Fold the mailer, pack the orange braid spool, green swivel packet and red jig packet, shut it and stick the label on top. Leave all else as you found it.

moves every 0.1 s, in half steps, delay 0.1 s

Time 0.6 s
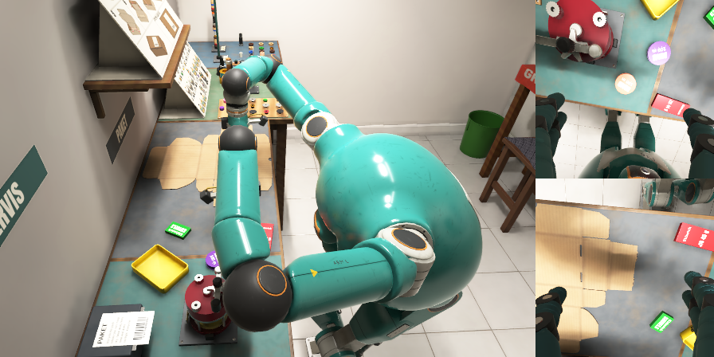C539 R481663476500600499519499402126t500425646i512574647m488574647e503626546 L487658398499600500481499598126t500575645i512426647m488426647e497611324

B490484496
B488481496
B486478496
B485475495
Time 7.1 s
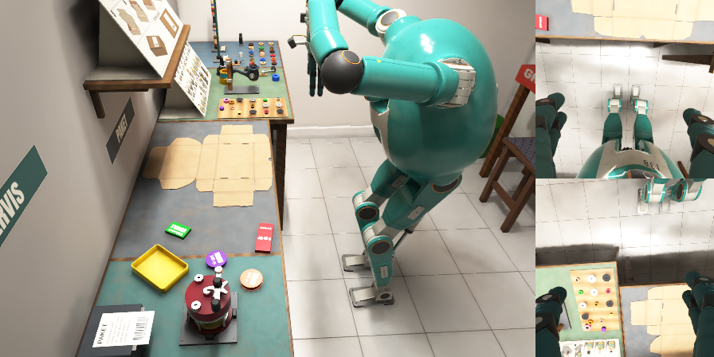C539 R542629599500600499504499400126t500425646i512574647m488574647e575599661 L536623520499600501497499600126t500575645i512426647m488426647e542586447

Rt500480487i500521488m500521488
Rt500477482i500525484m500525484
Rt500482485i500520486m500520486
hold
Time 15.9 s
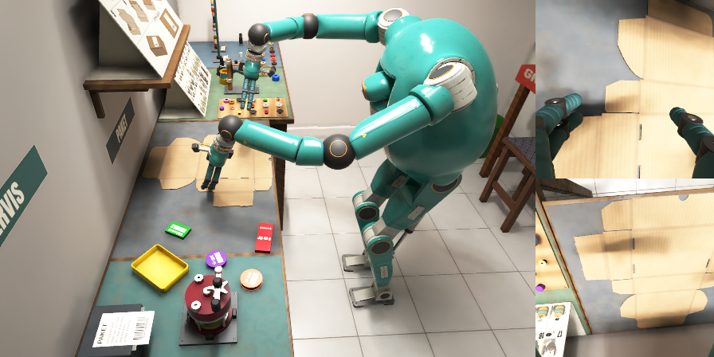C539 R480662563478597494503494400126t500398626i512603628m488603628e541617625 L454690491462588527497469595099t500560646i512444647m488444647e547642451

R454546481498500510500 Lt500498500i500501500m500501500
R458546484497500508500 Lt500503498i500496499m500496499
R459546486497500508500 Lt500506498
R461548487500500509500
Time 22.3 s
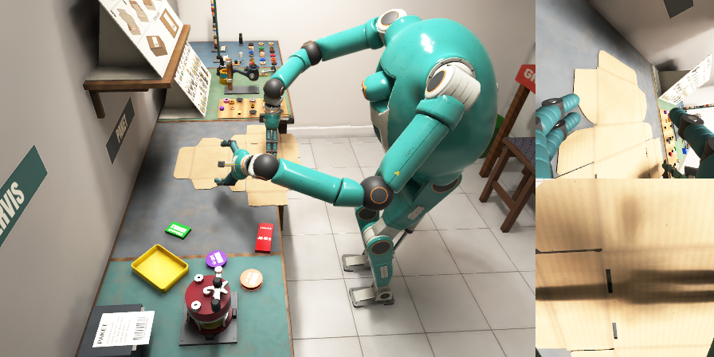C539 R505706553497600500505500400126t500398625i512603629m488603628e545640618 L464680489440540569509418556099t500559645i512442646m488442647e573665436

R509526500 L436502478545494522500
R501516502 L460502489528496514500
Ri500497502m500498502
R501512502 L500502500501500502500
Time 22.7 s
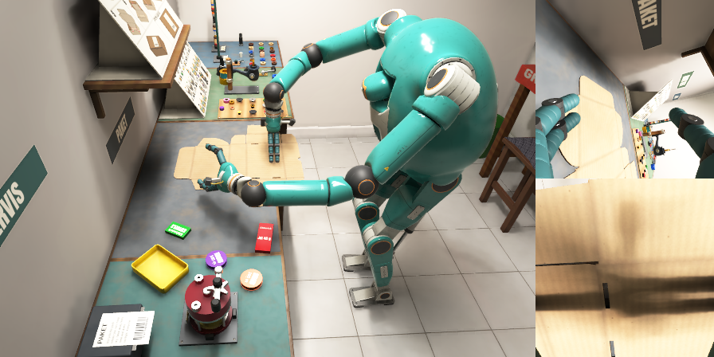C539 R507708552500600499505499400126t500398625i512605627m488604627e546642617 L453680487435514575518407533099t500559645i512442646m488442647e566665448

Rm500497502
Ri500496502m500496502
Rm500496503
Ri500497502
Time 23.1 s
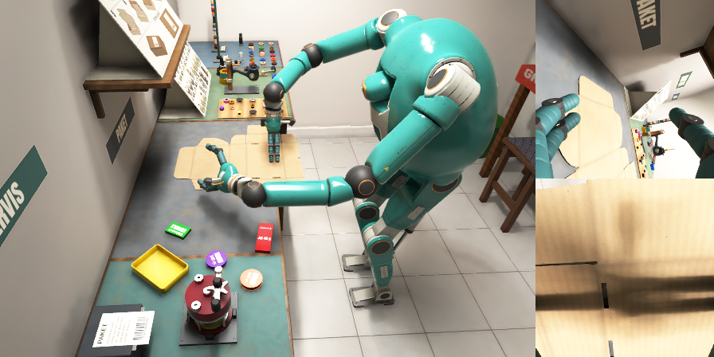C539 R507708551500600498505498400126t500397625i512602629m488602629e546642617 L454680487435513575519408533099t500559645i512442646m488442647e566665448

Rt500501501 L497502499
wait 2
Ri500498501
Rt500502501
hold
R501512506506500504500 L500506500
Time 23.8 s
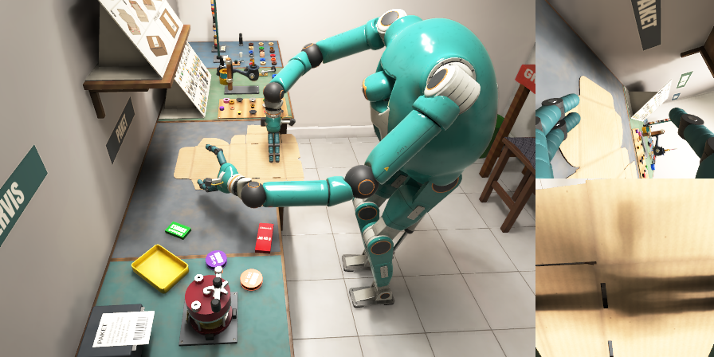C539 R507708552500600498505498400126t500397625i512602629m488602629e546642617 L454680487435514575519408533099t500559645i512442646m488442647e566665448

R502510505508500512500 L505516498500502500500
R502508505508500518500 L506518499
R502508505509500520500 L502510499
R502508505508500523500i500499501m500499501 L500502500
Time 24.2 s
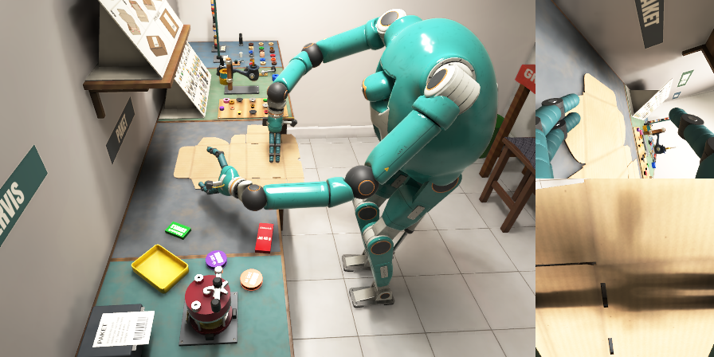C539 R507708552493600499505499400126t500399626i512602629m488602629e546643619 L455683486435513575519408533099t500559645i512442646m488442647e566666448

R502508505508500523500t500499500
R502508504507500521500e502500505
R501508502505500522500
R501508502506500517500i500497502
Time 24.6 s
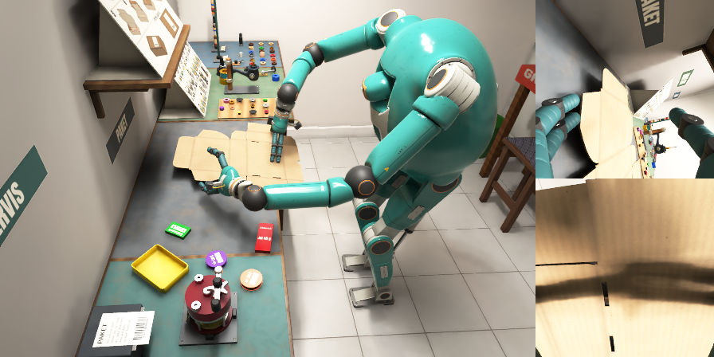C539 R507708552477597500504501400126t500398626i512603628m488603628e548643622 L455683487436513575519408533099t500559645i512442646m488442647e566666448

hold
Ri500497502
hold
Rm500498502
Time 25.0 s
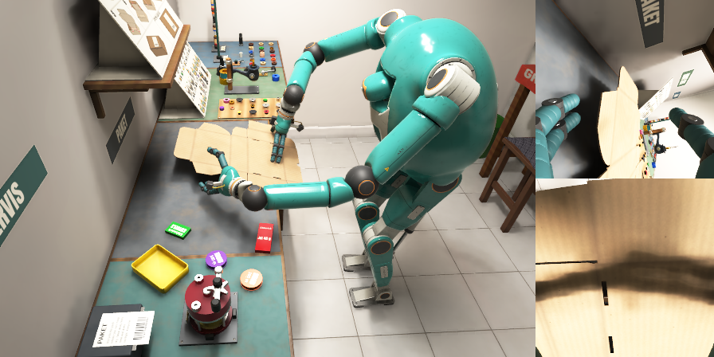C539 R507708552470595500504501400126t500398626i512602628m488603628e549643623 L455683486436513575519408533099t500559645i512442646m488442647e566666448

L498508516
L495520542
L492522561
Rm500498501 L494512564
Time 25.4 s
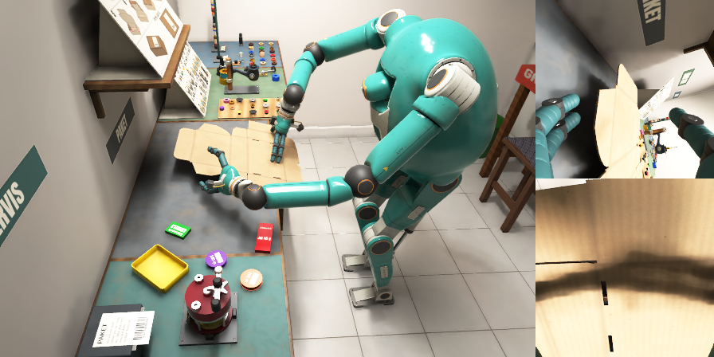C539 R507708552470595500504501400126t500398626i512602629m488602629e549643623 L454685490436513575519408533099t500559645i512442646m488442647e566666451

L498494549
L504482524
L508484507
L504492500
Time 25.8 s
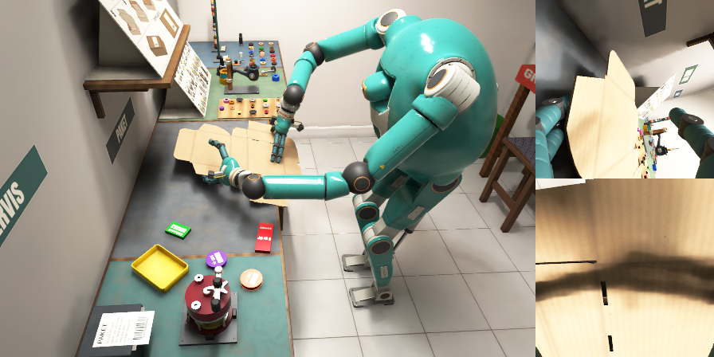C539 R507708552470595500504501400126t500398626i512602629m488601629e549643623 L454684501435513575519408533099t500559645i512442646m488442647e566668455

R498508505
Ri500499501
Rm500499500
R498498505505502502500m500500499
R497480503506502504500
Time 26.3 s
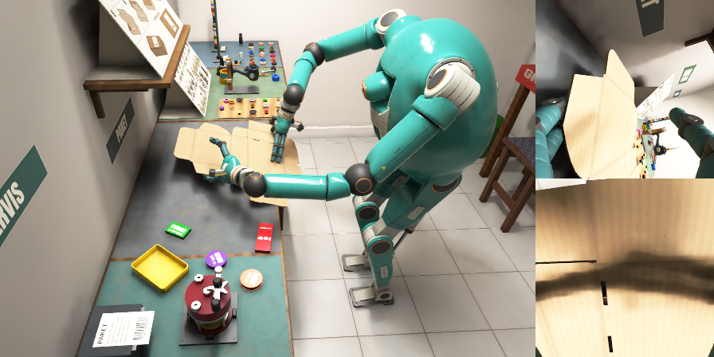C539 R507708552470595500505501400126t500398626i512602628m488601629e549643623 L455683501435513575519408533099t500559645i512442646m488442647e567668454

R486466502505500511500
R470458496504498524500i500500499m500504498
R460464494504498533500i500501499m500505497
R456472494503498536500
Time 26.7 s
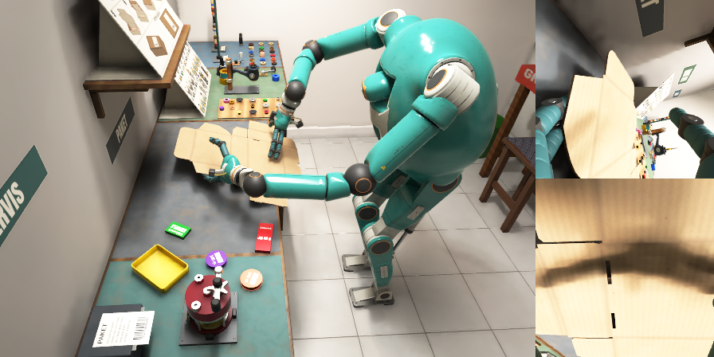C539 R503701552461592502504504400126t500398626i512601630m488599631e548641624 L455683501435513575519408533100t500559645i512442646m488442647e567668454

R461486496503498536500
R479504498501498537500
R497522499499498533500
R504532500498498529500
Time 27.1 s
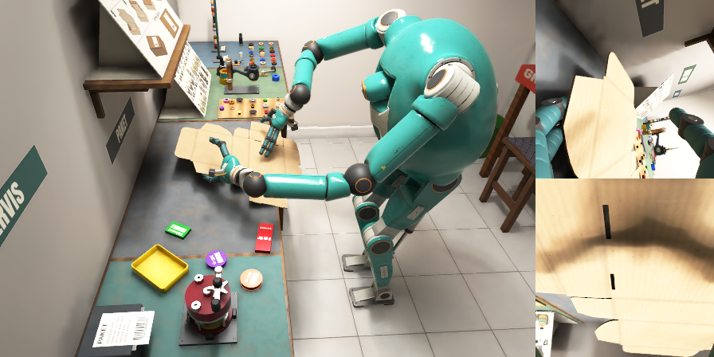C539 R495698551438579503504507400126t500398626i512602629m488603629e548642623 L455683501435513575519408533100t500559645i512442646m488442647e567668454

R504532498499498522500 L503500501496502502500
R502530499500498515500 L505502502493504503500
R503528501501498508500e505512498 L508504503490506507500
L509504505491506509500
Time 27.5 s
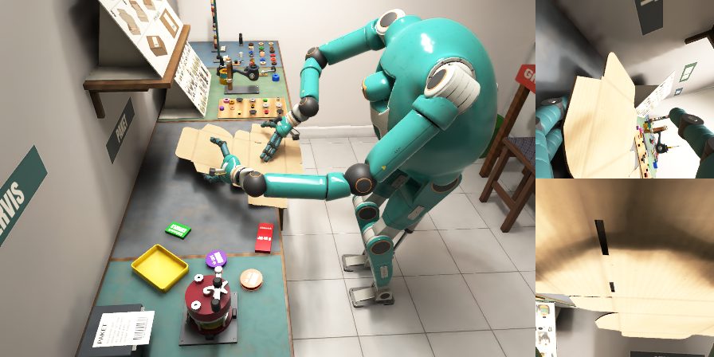C539 R495703551425567501504505400126t500398626i512602628m488603629e552648624 L455683501436515576521409535100t500559645i512442646m488441647e567668454

L506502504492504506500
Lm500502500
Li500502501
hold
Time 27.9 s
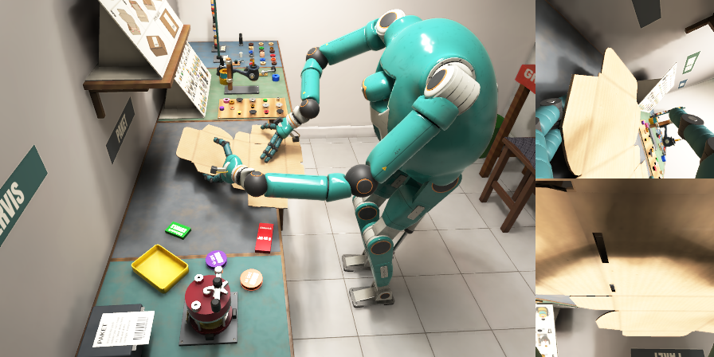C539 R495704551424565499504503400126t500398626i512603628m488603629e552649624 L457683502438516577526412539101t500559645i512441646m488441646e567669453

Lm500502500
Ri500499501 L504494500495504504500t500492500i500501500m500501500
L514488502485510515500t500488500
L521484502479514521500
Ri500498502 L525484502477516521500t500493500i500501500
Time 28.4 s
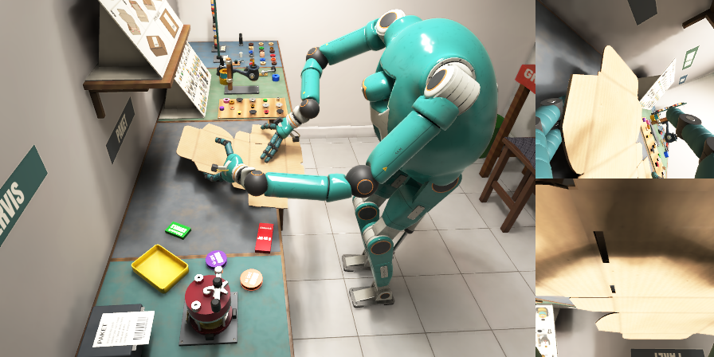C539 R495704551424565499504503400126t500398626i512604627m488603629e552649624 L458682502440517578532415543095t500553645i512440646m488441646e568669452

Ri500497503 L527484501475516522500
Ri500496503 L527486501476516524500t500498500
L527486501478516523500t500500501m500502501
R500516504i500493506 L529488502477516521500t500503501i500507501m500506501
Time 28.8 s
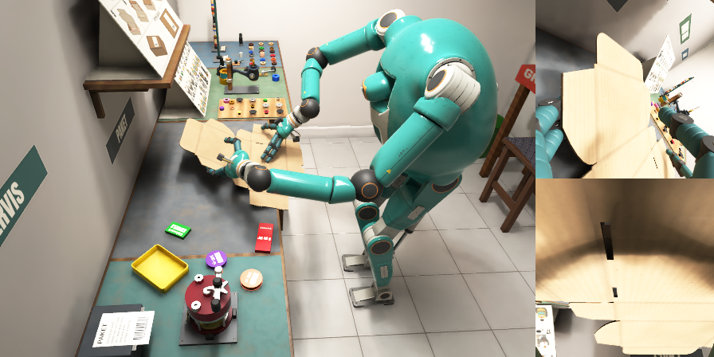C539 R495704551425566498505502400126t500398626i512606625m488603629e553649625 L464679502446521581551431552089t500546645i512439646m488442646e570669448

Ri500493505 L531488501477516521500t500494500i500514502m500513501
Ri500493505 L530490500478518523500t500483499i500522502m500519501e509496472
L531492501479520522500t500481498i500522501m500518500
Ri500493505 L534492502481522522500t500484497i500521500m500517499
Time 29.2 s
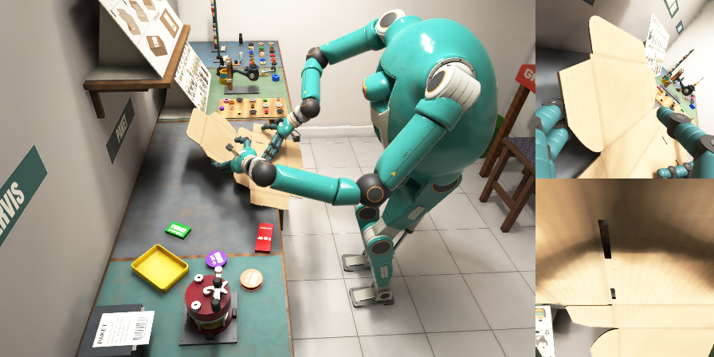C539 R496703550425566497506501400126t500398626i512604627m488603629e553649625 L471676501452526584570453554069t500537645i512449647m488453648e573669441

L536492502482522523500t500488497i500518499m500515498
L538494501482522523500t500515501i500502499m500498499
Ri500493505 L539496500481522522500t500518502m500494499
L539498500483524521500i500495500m500491500
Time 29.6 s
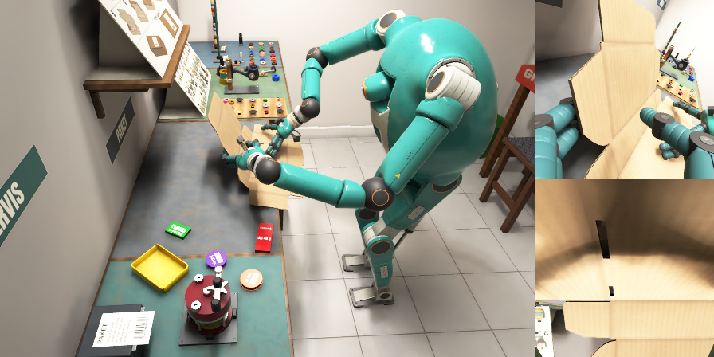C539 R496704550425566497506502400126t500398626i512603628m488603629e553649625 L479674501460530587584475547055t500532644i512460647m488461647e576668437

L540500497484524523500i500498500
L542502496486524522500i500501500
L544504496486524522500i500504500
L544504496486526522500i500505500
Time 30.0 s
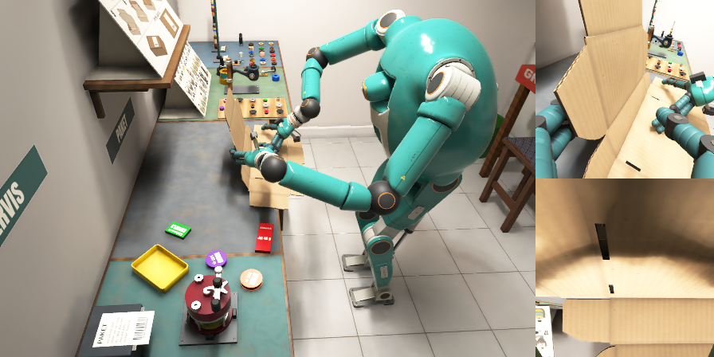C539 R496704550425566497506502400126t500398626i512603628m488603629e553649625 L489674500470535589594495534074t500544645i512453646m488454647e579668433

L544506496486526524500i500506500m500502500
Ri500492505 L546510495489526525500i500506500
L546514495491526524500i500506500m500503499
L543518494491526524500i500506500m500504499
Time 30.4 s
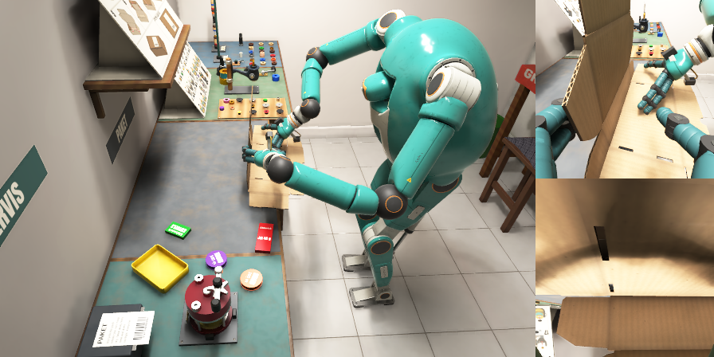C539 R496704550425566497506502400126t500398626i512603628m488603629e553649625 L498676499479538590598512518073t500544645i512454646m488454647e582668430

L542522492491526524500m500504500
Ri500494504 L541526493491526524500i500505500
L544532496493522519500i500504501
L555542500497516512500
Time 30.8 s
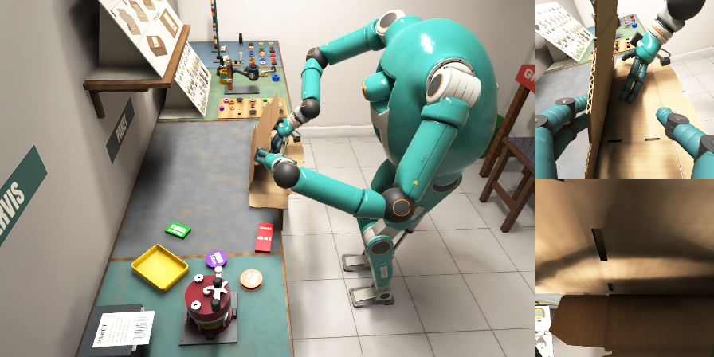C539 R496704550425566497506502400126t500398626i512601629m488603629e553649625 L507680497489541590595531498070t500544645i512458646m488456646e586669428

Ri500495504 L549538502499508507500i500502501
Ri500496503 L525522502
L504506500i500498500
hold
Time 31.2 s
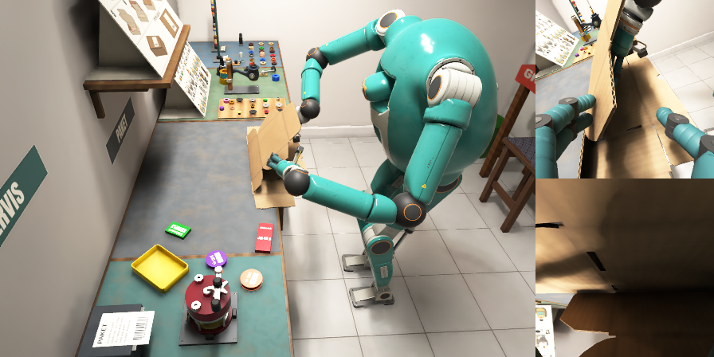C539 R496704551425566498505503400126t500398626i512601629m488603629e552649624 L517687497492542591592537491069t500544645i512460647m488457646e593672427

Ri500496503 Li500497499
L485490500501496493500m500503500
L458468504502486486500
L439456505504480480500i500499500
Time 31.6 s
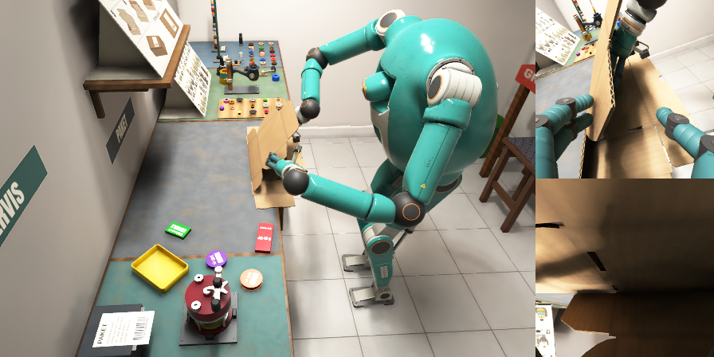C539 R496704551425566498505503400126t500398626i512602629m488603629e552649624 L514685497492541591594534493070t500544645i512458646m488457646e592672427

L436460504506478480500
Ri500497503 L436468504509474476500
L438476504512470473500
L440482503516468471500
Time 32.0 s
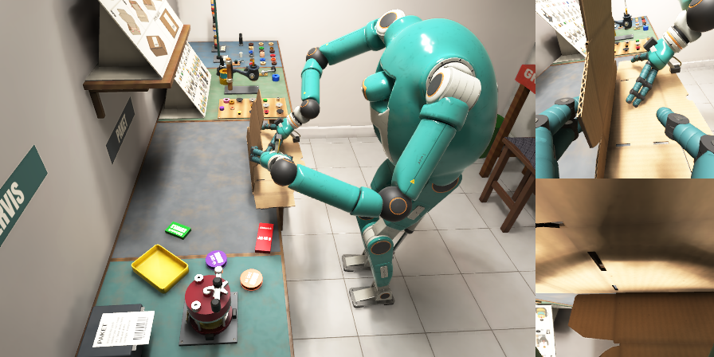C539 R495704551425566499505503400126t500398626i512603628m488603629e552649624 L501677498482539590598517512069t500544645i512457646m488458646e584669429

Ri500495504 L442486502516468471500m500499500
R501510502508502494500 L439492497516470471500
R499512503508502483500i500494505 L436498489517470470500
R498514505509502476500 L436504480519470469500m500499500
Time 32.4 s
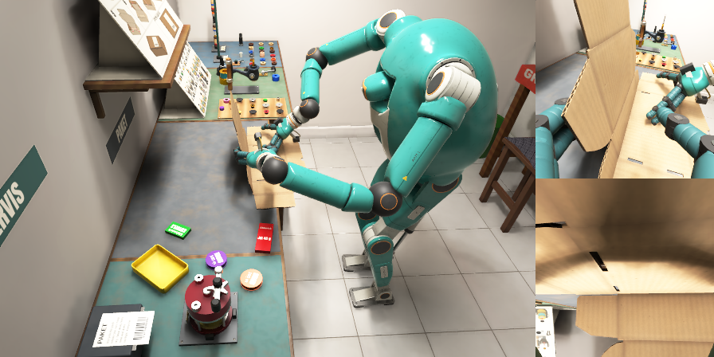C539 R495704551427568499504503400126t500398626i512603628m488603629e552649624 L487674498470534589594492535069t500544645i512457646m488458646e578668433

R498514505508502474500i500494505 L437508471522470470500
R500516504507502473500 L453508458518474477500
R500516504507500473500i500493505 L479506444512482484500
R501514506507500473500 L498502442499492494500
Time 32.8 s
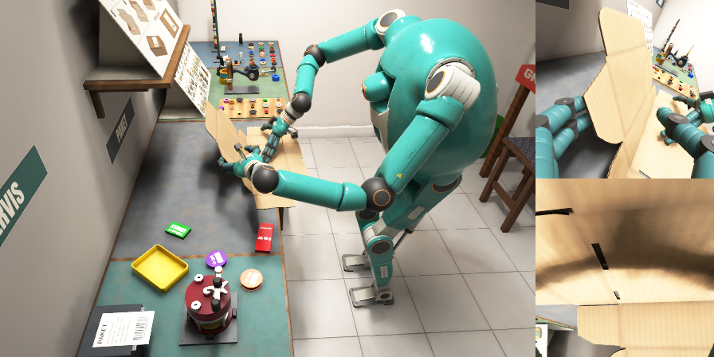C539 R495705551440580499504502400126t500398626i512604627m488603629e550646623 L476675491459529586581469549070t500544645i512457646m488458646e574666436

R501514506507502473500i500493505 L507500451484500503500
R501516506507502473500 L512498468469504509500
R501516506507500473500 L518500486460506514500
R501516506507500473500 L522502495457506513500
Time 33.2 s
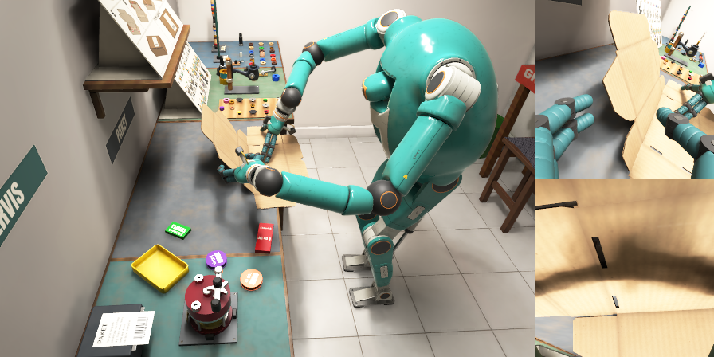C539 R496706551457590498504500400126t500398626i512602629m488603629e548643622 L478675482458540581582479553070t500544645i512457646m488458646e576664430

R501518506508500474500 L526504499456506513500
R501518506508500474500 L531504501456506513500
R501518506507502473500 L537506503455506512500
R501518506507502473500 L540508506457506511500
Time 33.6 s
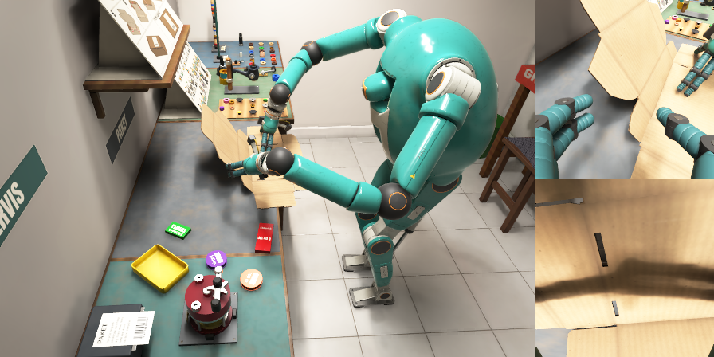C539 R496708551474597497505498400126t500398626i512602628m488603629e546641620 L484676481455560566585506552070t500544645i512457646m488458646e579660423

R501518506510500474500 L544508506457506513500
R501518506508500474500 L548510509456506513500
R502520505507502473500t500501500 L551512510455506512500
R502520505507502477500 L551512512457504511500
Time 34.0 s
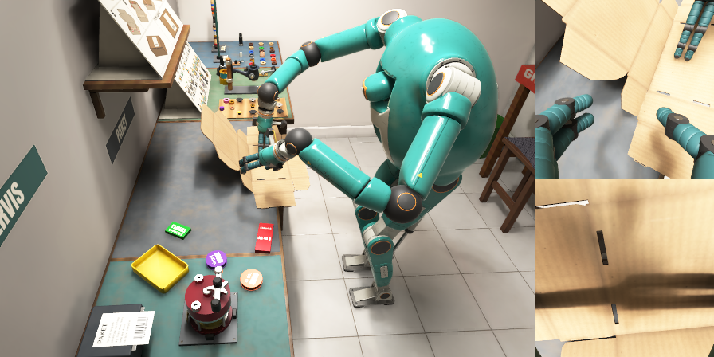C539 R496708551493600497504498400126t500397625i512602629m488603628e543640615 L494678482450574545585531543070t500544645i512457646m488458646e583657417

R502518505506500489500 L551514512457506511500
L553514511455506512500
Rm500498501 L553514511456506513500
L552514514456506513500
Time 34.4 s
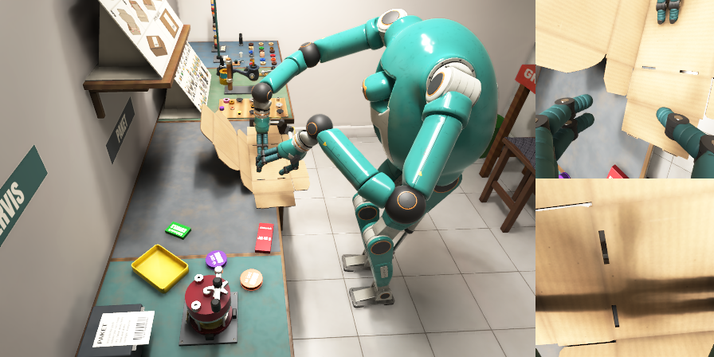C539 R496708551500600498504498400126t500398625i512602628m488604628e542639612 L505681483444580522582551526070t500544645i512457646m488458646e584655415

L550516515455506512500
Rm500498501 L549516517462504513500
L550518519474502511500
Rt500501501 L552520534485500511500e503528525
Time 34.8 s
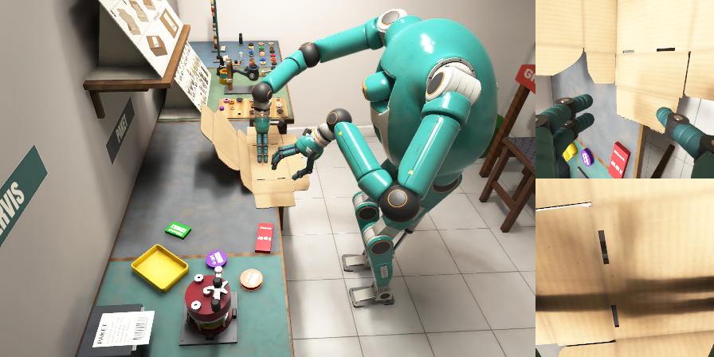C539 R496708551500600498504498400126t500398625i512602629m488602628e542639612 L517684486436577501576564507070t500544645i512457646m488458646e582658418

L557524553493500510500
L556528571498500510500
L555532583498500510500
L546534589499500512500
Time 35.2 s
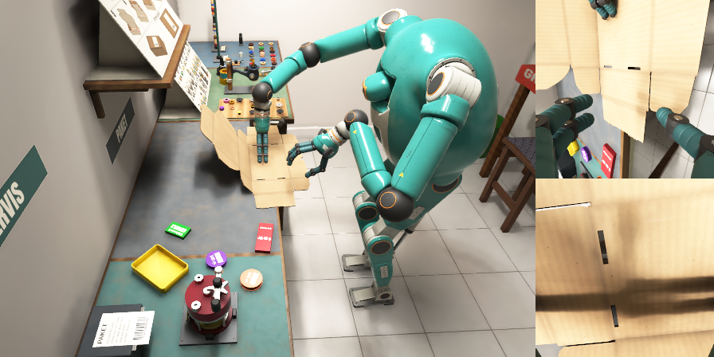C539 R496708551500600498504498400126t500397625i512602629m488602629e542639612 L529689498430571497571570504070t500544645i512457646m488458646e583666427

L535536587499500512500e499544577
Rt500502501i500495503 L521540576500500509500e499532566
L504542562501500506500e500522553
Ri500496503 L492550550500500504500
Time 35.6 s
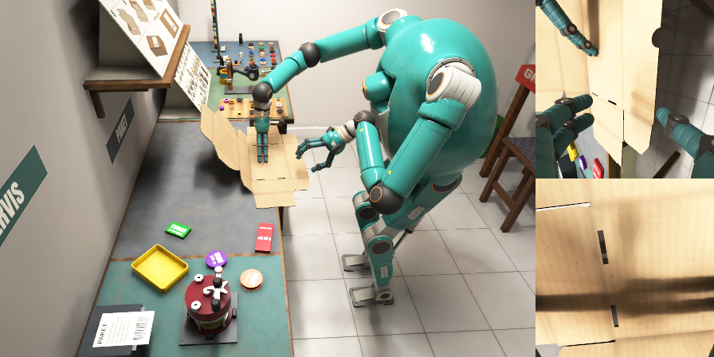C539 R496708551500600498504498400126t500398625i512602629m488602629e542639612 L536696516424565496565576504070t500544645i512457646m488458646e584676443

L482554543
L483546532
L491522515
Ri500496503m500499500 L496506502
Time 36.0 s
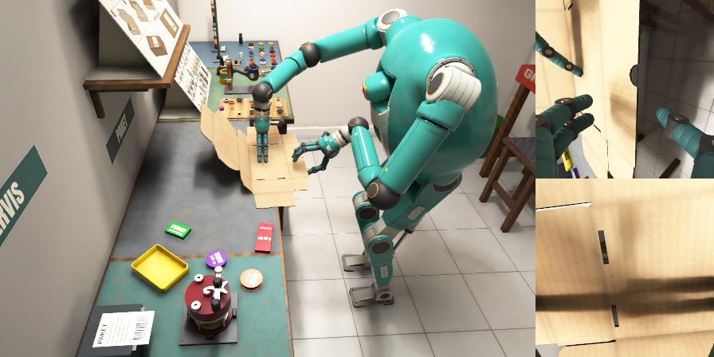C539 R496708551500600498504498400126t500398625i512602629m488602629e542639612 L534706524423564496564577503070t500544645i512457646m488458646e585679451

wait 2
R504516505
R504514505t500502501m500499500
Rm500499500
Rm500500499
Rt500501501m500500499
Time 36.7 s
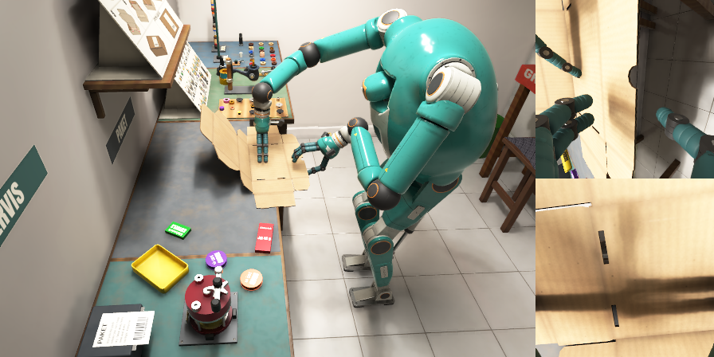C539 R496708551499600498504498400126t500398625i512602629m488602629e542639612 L534706524423564497564577503070t500544645i512457646m488458646e585680451

Rm500501500
Ri500497503 L496500500
L475494498500494500500
R503512503m500498501 L456488495500490500500e476492515
Ri500495504 L466478498500492500500e475490513
Ri500494505m500497502 L487468499
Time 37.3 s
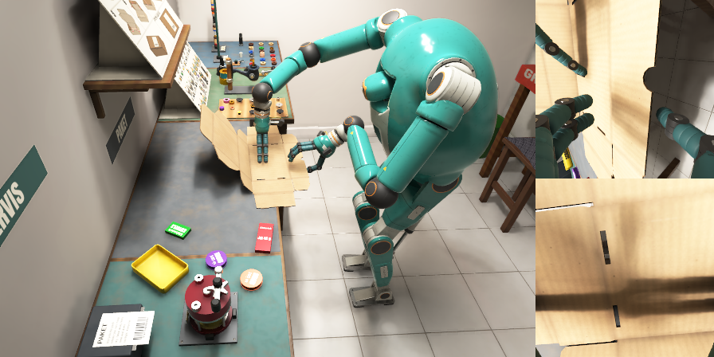C539 R496708551500600499504499400126t500398626i512604627m488605627e542639612 L529705523423564494564577506070t500544645i512457646m488458646e582679453

Rm500497502 L497454499
Rm500497502 L493444499
Ri500494505 L482442499t500498500
L471446498t500496500
